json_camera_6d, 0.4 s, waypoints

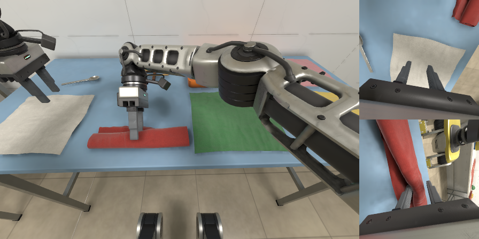R -119 40 384, 2 100 5, 2 5 -100, 38. L -387 -78 409, 0 66 75, 2 75 -66, 41. Base. Head 0 49. Camera 345, 0 -66 -75
{"right": {"position": [-0.119, 0.040, 0.384], "rotation": [1.000, -0.022, 0.016, 0.017, 0.045, -0.999], "gripper": 0.038}, "left": {"position": [-0.387, -0.078, 0.409], "rotation": [1.000, -0.017, 0.013, 0.022, 0.748, -0.663], "gripper": 0.041}, "base": [0.000, 0.000, 0.000], "head": [0.000, 0.849]}

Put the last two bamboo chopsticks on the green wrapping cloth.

{"right": {"position": [-0.119, 0.033, 0.384], "rotation": [1.000, -0.022, 0.015, 0.017, 0.068, -0.998], "gripper": 0.038}, "left": {"position": [-0.387, -0.078, 0.409], "rotation": [1.000, -0.017, 0.013, 0.022, 0.748, -0.663], "gripper": 0.041}, "base": [0.000, 0.000, 0.000], "head": [-0.001, 0.850]}
